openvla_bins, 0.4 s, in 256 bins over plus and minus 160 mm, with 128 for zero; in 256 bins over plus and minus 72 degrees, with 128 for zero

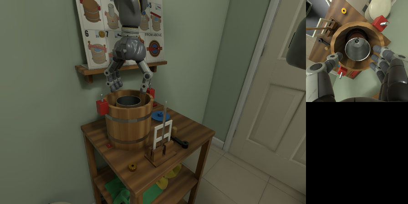R -90 -61 584, -8 90 43, -97 -18 19, 86, tips 0 -55 176, 30 54 178, 0 54 178, -30 53 178. Base. Camera 438, 5 -90 -42

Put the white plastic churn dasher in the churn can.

151 126 104 129 158 142 100 128 134 128 128 116 128 128 116 128 128 116 128 128 128 128
